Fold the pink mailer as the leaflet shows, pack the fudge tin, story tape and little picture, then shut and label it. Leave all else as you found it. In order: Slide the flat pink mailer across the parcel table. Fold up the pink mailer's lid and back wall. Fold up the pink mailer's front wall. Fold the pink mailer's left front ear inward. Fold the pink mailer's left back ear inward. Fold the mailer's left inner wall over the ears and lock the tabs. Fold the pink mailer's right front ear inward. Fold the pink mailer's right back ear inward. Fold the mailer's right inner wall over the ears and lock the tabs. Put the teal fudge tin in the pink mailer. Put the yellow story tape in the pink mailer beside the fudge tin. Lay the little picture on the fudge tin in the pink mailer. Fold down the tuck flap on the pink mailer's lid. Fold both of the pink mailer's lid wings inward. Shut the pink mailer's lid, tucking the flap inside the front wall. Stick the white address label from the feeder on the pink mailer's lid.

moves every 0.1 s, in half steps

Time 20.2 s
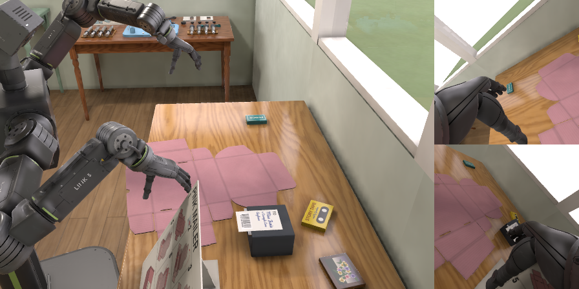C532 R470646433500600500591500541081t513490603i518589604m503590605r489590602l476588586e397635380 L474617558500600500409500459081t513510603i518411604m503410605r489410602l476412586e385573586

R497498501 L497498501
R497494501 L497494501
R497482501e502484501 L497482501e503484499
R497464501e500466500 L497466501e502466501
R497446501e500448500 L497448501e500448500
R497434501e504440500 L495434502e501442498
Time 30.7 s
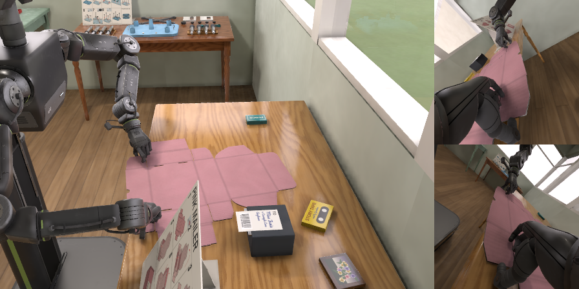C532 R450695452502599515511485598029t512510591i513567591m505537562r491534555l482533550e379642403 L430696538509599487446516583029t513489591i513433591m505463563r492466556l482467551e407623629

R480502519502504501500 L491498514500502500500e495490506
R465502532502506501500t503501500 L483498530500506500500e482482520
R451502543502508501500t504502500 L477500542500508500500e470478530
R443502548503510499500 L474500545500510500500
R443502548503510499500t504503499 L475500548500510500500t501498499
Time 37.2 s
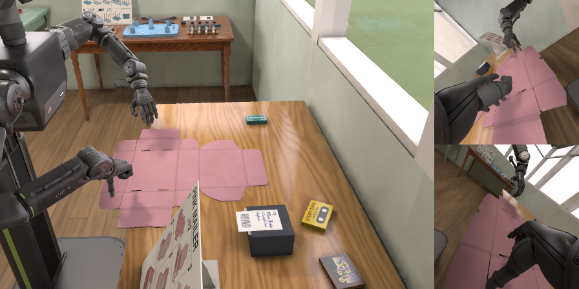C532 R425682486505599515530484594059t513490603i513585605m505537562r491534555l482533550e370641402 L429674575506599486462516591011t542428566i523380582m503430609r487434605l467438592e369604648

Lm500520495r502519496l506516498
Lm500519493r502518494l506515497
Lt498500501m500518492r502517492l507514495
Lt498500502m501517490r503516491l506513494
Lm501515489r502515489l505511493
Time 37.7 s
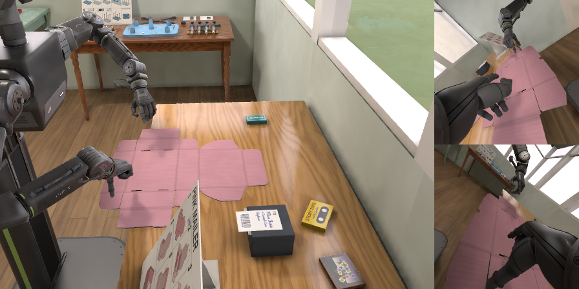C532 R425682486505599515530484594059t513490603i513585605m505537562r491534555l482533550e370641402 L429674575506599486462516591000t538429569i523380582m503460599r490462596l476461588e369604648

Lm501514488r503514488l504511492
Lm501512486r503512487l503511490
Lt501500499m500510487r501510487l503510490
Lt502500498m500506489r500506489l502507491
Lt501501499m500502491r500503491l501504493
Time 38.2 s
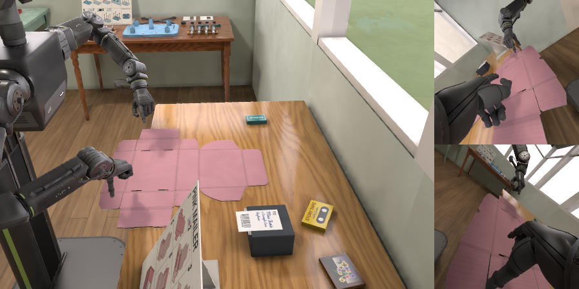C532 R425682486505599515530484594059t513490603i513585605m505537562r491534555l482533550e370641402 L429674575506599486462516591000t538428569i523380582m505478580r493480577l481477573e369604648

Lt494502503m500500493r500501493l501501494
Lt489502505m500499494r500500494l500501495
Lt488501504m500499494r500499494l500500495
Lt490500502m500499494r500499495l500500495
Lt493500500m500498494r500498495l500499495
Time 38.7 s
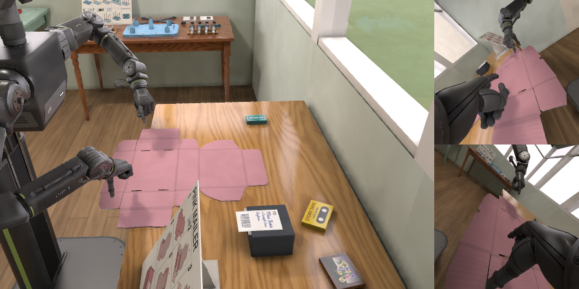C532 R425682486505599515530484594059t513490603i513585605m505537562r491534555l482533550e370641402 L429674575506599486462516591000t528430573i523380582m505477570r493480567l481479566e369604648

Lm500498495r500498495l500499495
Lt498500500m500497495r500498495l501499495
Lm500497495r500498495l501498495
Lm500497495r499497495l501498495
Lm500497495r499497495l500498495
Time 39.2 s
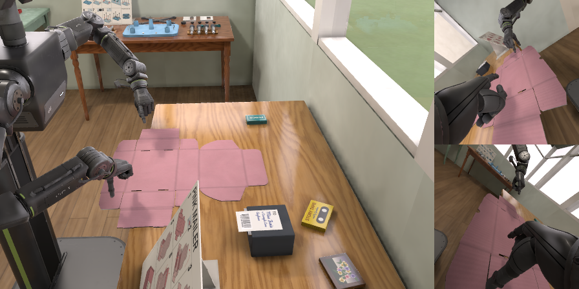C532 R425682486505599515530484594059t513490603i513585605m505537562r491534555l482533550e370641402 L429674575506599486462516591000t522430573i523380582m505473561r493477559l482476556e369604648

Lm500497496r499497496l499498496
Lm500496496r500497496l499498496
Lm500496496r500496496l499497496
Lr500496496l500497496
Lr499496497l500497496
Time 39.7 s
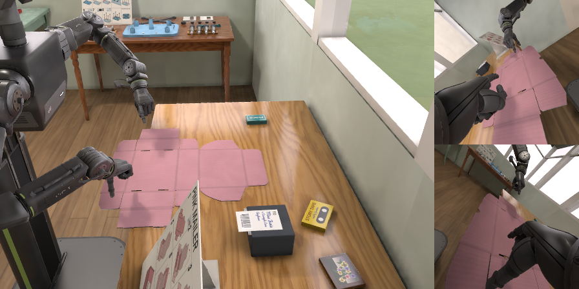C532 R425682486505599515530484594059t513490603i513585605m505537562r491534555l482533550e370641402 L429674575506599486462516591000t522430573i523380582m505467554r492471552l481473550e369604648

Lr499497498l499497497
Lm500499500l499497497
Lr500499499
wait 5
R509502533499514506500 L524506518491498500500
R520504565499526511500 L550512535482498500500
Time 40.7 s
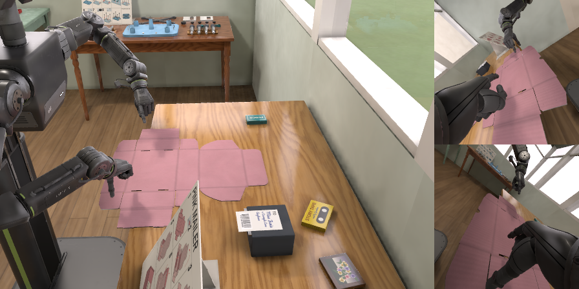C532 R425682487504599515531485594059t513490603i513585605m505537562r491534555l482533550e370643402 L430674576506599485462516591000t522430573i523380582m505466554r492468549l480469546e370604648

R529506592499536515500 L571518550475496501500
R532506600501540516500 L580518556472494502500
R530506599501542516500 L580518556472492502500e543522490
R526506597501542516500e542574611 L579516553473492500500e544532488
R525506596498542517500e554552599 L578516551471494500500e545542484
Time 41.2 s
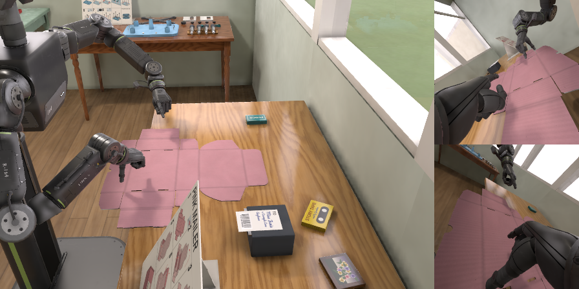C532 R431683505497599515555489583059t513490603i513585605m505537562r491534555l482533550e378663424 L444678585504595469459530586000t522430573i523380582m505466554r492468549l480469546e378606647

R526506594498540517500e564530589 L579516547471494500500e550550480
R526510593499540515500e570518580 L584520543472494502500e553566472
R525512587499538515500e566510574 L586526533473494505500e560580462
R518520569501532512500e552504554 L585536512475498510500e573588446
R511528547501522507500e529504536 L584544492476500513500e585592430
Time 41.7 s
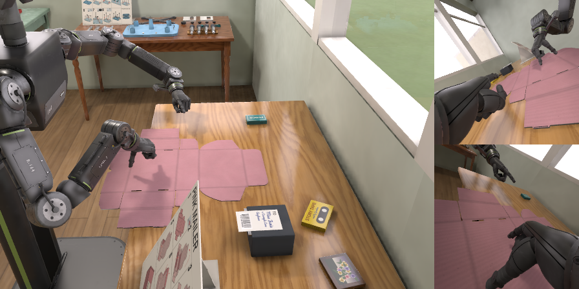C532 R437686526489598516578499562059t513490603i513585605m505537562r491534555l482533550e391668440 L463683594503586449455547576000t522430573i523380582m505466554r492468549l480469546e390620640

R504536524 L580552472480502515500e594592410
R500536509 L574552462482504514500e595586395
R496524500501502489500 L549538468489504510500
R492512498502502477500 L524520478495502506500
R490502497502500468500
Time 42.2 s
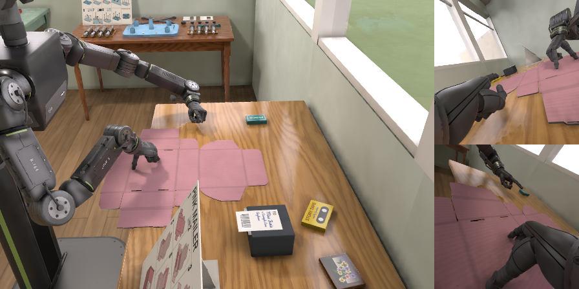C532 R438692529491598517581498558059t513489603i513585605m505537562r491534555l482533550e390669442 L476691589495579439452552571000t522430573i523380582m505466554r492468549l480469546e406635623

R487500498501500465500e452512490
R488502497502500463500e446514492
R490502497502500463500
R490502497503500461500
R490504497502500463500i500505498
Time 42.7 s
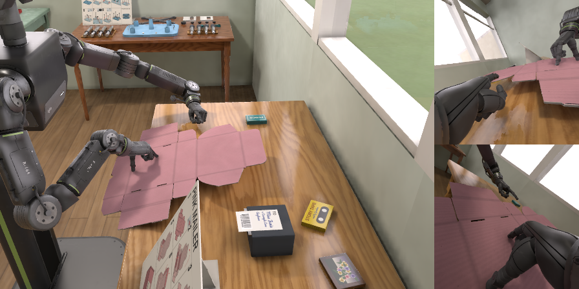C532 R437691529517597518578475558059t512489603i513586605m505537562r491534555l482533550e381671440 L477692589495579439452552571000t522430573i523380582m505466554r492468549l480469546e406635623

R493504497501500474500
Ri500506498
R499506497501500494500t501500500
Ri500505498
hold
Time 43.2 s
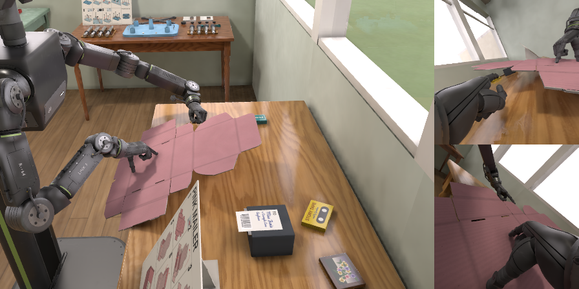C532 R436691529528594518575467558061t512490603i513590603m505537562r491534555l482533550e377672440 L477692589495579439452552571000t522430573i523380582m505466554r492468549l480469546e406635623

Rt502500500
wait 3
Ri500501499 L497498496
hold
Rt502501500
hold
Rt503502500
Rt503504500
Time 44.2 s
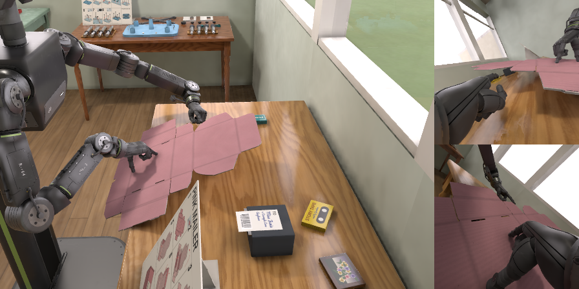C532 R436691529528594518574467558061t512489603i513589604m505537562r491534555l482533550e377672440 L477692588495579439452552571000t522430573i523380582m505466554r492468549l480469546e406635623

hold
Rt505504501 L500498500
Ri500501499 L500498496
L503506475
Rt503504501 L508512451e502524481
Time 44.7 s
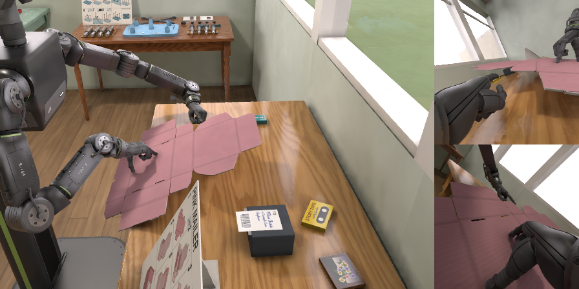C532 R436691529528594518574467558061t513489602i513589604m505537562r491534555l482533550e377672440 L477692587495579439452552571000t522430573i523380582m505466554r492468549l480469546e406635623

L512518433e502534472
Ri500501499 L513518426e501538470
L512514424e499536471
L511506423e498534472
L511500423e498530472
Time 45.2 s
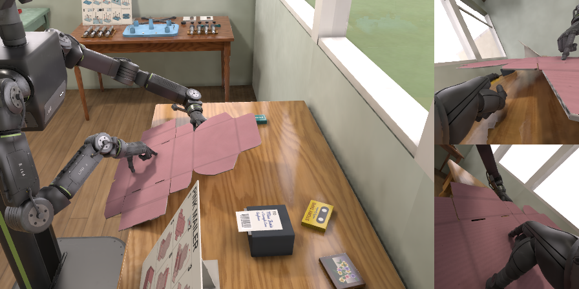C532 R436691529528594518574467558060t513490603i513589604m505537562r491534555l482533550e377672440 L479695574494579439452551571000t522430573i523380582m505466554r492468549l480469546e406642617

R503506499502500501500i500501499 L511498426
R504506500501500512500i500501499 L507500448501500494500
R509508500499500524500i500502499 L505504471499502488500
R511508501499500535500 L503508490499502484500
R511510501499500539500i500502498 L504510497500502482500
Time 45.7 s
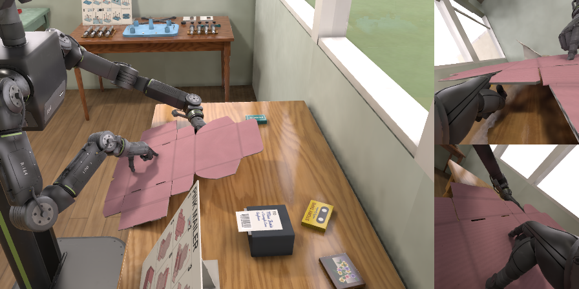C532 R437692529518597518578475558060t514490603i513589604m505537562r491534555l482533550e381671440 L481696563498579439455554571000t522430573i523380582m505466554r492468549l480469546e407646613

R511510501499500539500 L504508500501502480500
R510510498498500541500t501503500i500503498 L502508501501504480500
R508512497498500541500t500502500 L502506501501504480500
R505512498498500541500t498499501i499504498 L502504501500506478500
R504512500496500531500t497497501 L502490501502510472500
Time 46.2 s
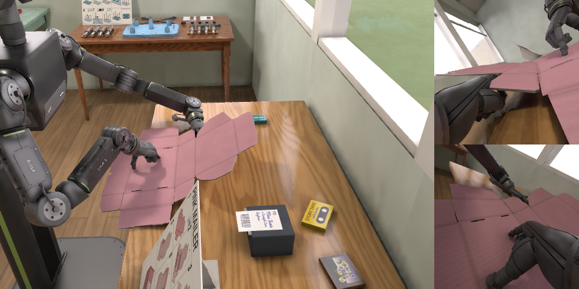C532 R438692529491598518581497558058t515493603i514590604m505537562r491534555l482533550e389669443 L482698563507579439464559572000t522430573i521381583m505466554r492468549l480469546e406648611

Rt498497500i498503498 L503474504508514464500
L503464504511518459500
Ri499504498 L498458504512520457500
Ri499504497 L493456501515522460500i501498498
Ri499505497 L488454501519526465500e495472533
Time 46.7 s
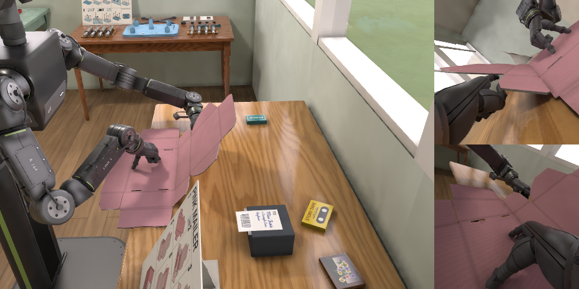C532 R438692529485597518581502558061t513490603i513590604m505537562r491534555l482533550e391669444 L483692564521579443490560579000t522430573i522381583m505466554r492468549l480469546e405647614

L483452498524528469500
L477454498526530473500
Ri499505497 L470458497533528483500
R499506497498500504500t499500500 L464464496537524491500
L462466495541520498500
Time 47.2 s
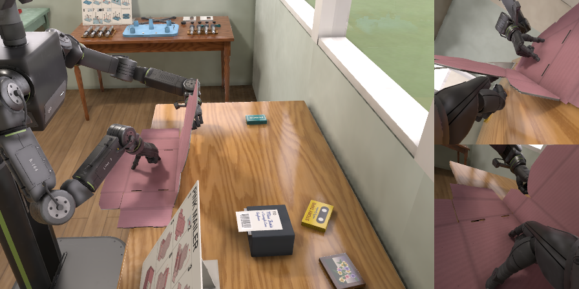C532 R438693529484597517581503558061t513490603i513590603m505537562r491534555l482533550e391669444 L479683564525586455516542589000t522430573i521380583m505466554r492468549l480469546e404639622

Ri499505497 L461472494544518501500
Ri499505497 L463476493546514502500
Ri499505497 L465480494547510503500
Rt500499500 L467484491549508504500
Ri498505497 L471486491545504504500e521460503
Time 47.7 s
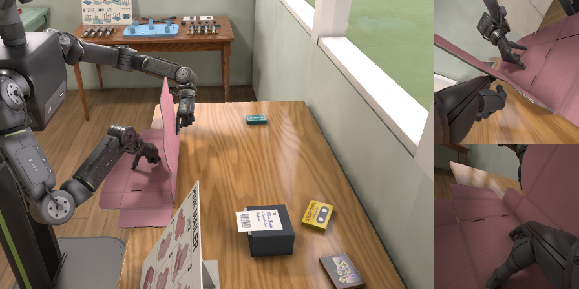C532 R438693529484597518581503558061t513490603i513590603m505537562r491534555l482533550e391669444 L471679564521596483524511596000t522430573i520380582m505466554r492468549l480469546e406630627

L489494495519502502500e511480501
L506502501487500500500e498504499
Ri499505497 L519510507464498496500
Ri499505497 L527514509456496494500
Ri499505497 L531518508453492495500
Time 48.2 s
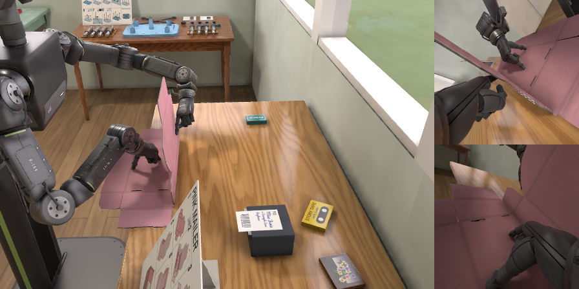C532 R438693529484597518581503558062t513489603i513591603m505537562r491534555l482533550e391669444 L472679563521595479524516596000t522430573i520380582m505466554r492468549l480469546e406630627

Ri499505497 L535520506453490497500
Ri499505497 L536524504453486497500
Ri499505497 L536528504454482498500
Ri499505497 L533534505460476505500
Rt501501500i499505497 L529538505467472513500
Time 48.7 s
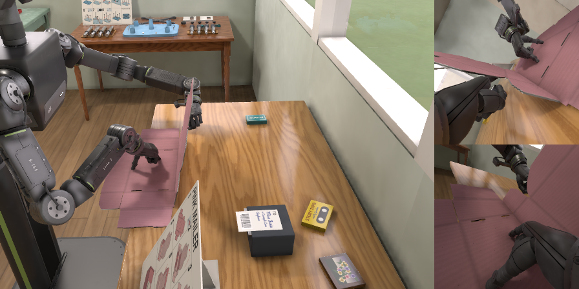C532 R438693529484597518581503558062t513489603i513591603m505537562r491534555l482533550e391669444 L479684563525584452514546588000t522430573i522379582m505466554r492468549l480469546e405640621

Ri499505497 L522544504472470522500
L517546502474470525500
Ri499505497 L512544499478472532500
Rt499500500 L507540499483474536500
L502538496487478540500
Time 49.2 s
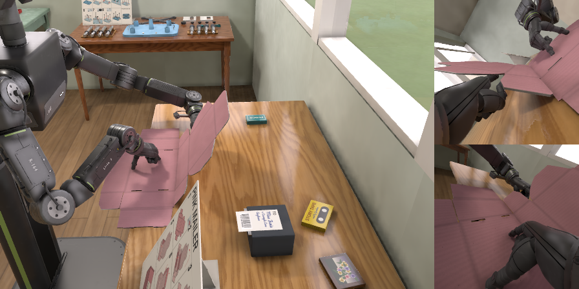C532 R438693529484597518581503558061t513490603i513591603m505537562r491534555l482533550e391669444 L483692563519579442486561578000t522430573i522379582m505466554r492468549l480469546e406647614

L498536495488480539500e509508482
Ri499505497 L497526496491486527500
Ri499505497
Ri499505497
hold
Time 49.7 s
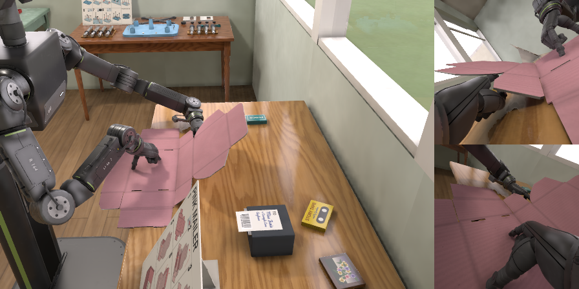C532 R438693529484597518581503558062t513490603i513591603m505537562r491534555l482533550e391669444 L483697563510578439468561573000t522430573i522379582m505466554r492468549l480469546e406648612

hold
R500480496e530484488
R502456486e552466470
R512454452496502500500i499504497e562440430
R517468415495504497500i500499501e541430402
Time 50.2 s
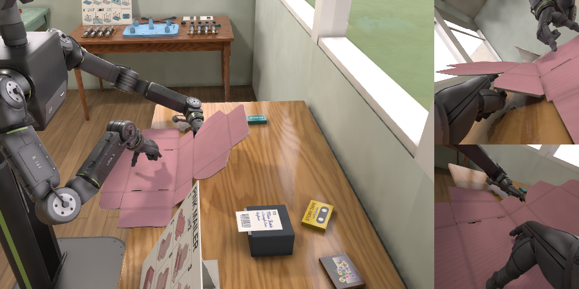C532 R439687525484597516582504558062t513490603i512592602m505537562r491534555l482533550e397665439 L483698563510578439468561573000t522430573i523379582m505466554r492468549l480469546e406648612

R522486384494506495500i501497501e509430389
R526496373494508495500
R527498371495508493500i501498501
R529500372493506492500
R529502372493506492500e454442416
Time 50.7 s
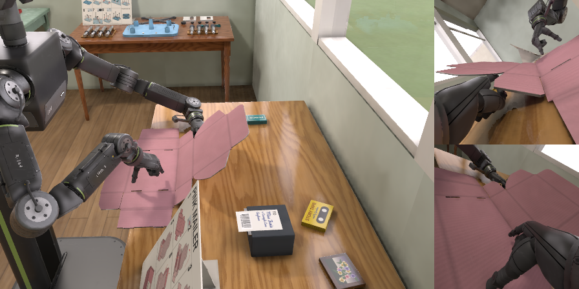C532 R445687499489599513585502553061t512490603i513590604m505537562r491534555l482533550e394651417 L483698563510578439468561573000t522430573i523379582m505466554r492468549l480469546e406648612

R529502370492506494500
R528502369492506494500
R529502372492506494500
R528502373493506492500
R526504382493506492500
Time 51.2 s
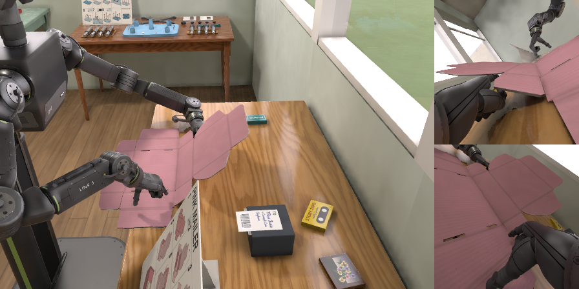C532 R451687472494600508587501550061t512490603i513589604m505537562r491534555l482533550e385637402 L483697563510578439468561573000t522430573i523379582m505466554r492468549l480469546e406648612

R518516411
R511528445497504496500
R503538475
R500540491
R498528499
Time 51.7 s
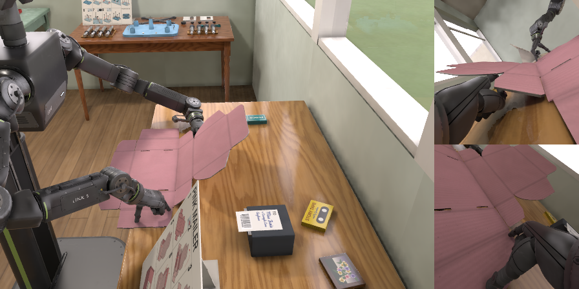C532 R454693463497600507588500548062t513489603i513589604m505537562r491534555l482533550e381632398 L483697563510578439468561573000t522430573i523379582m505466554r492468549l480469546e406648612

R497516501
hold
hold
R496516498500500500500t501501501 L501488498505506489500
Rt501502501 L501476498508510475500
